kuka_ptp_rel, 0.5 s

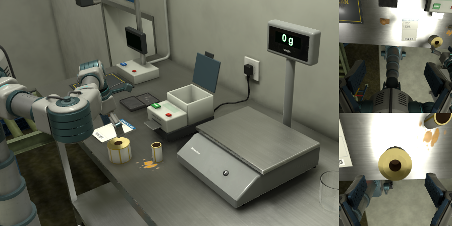R joints 97 76 -98 139 -100 84 -116, 347 -294 115, 18 -1 -98, -1 -100 0, 96. L joints 148 -1 -125 59 -26 99 -134, 453 -14 474, 0 0 -100, 0 -100 0, 96. Torso joints 410. Camera -101 -1403 783, 46 76 -47, 83 -55 -8

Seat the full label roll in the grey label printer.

R: PTP_REL {A1 -4.48, A2 -2.16, A3 -6.04, A4 -2.79, A5 -8.46, A6 -6.33, A7 1.22}
L: PTP_REL {A1 0.12, A2 -0.10, A3 0.07, A4 -0.46, A5 0.05, A6 0.42, A7 -0.08}
SET_torso({t1 -2.4})
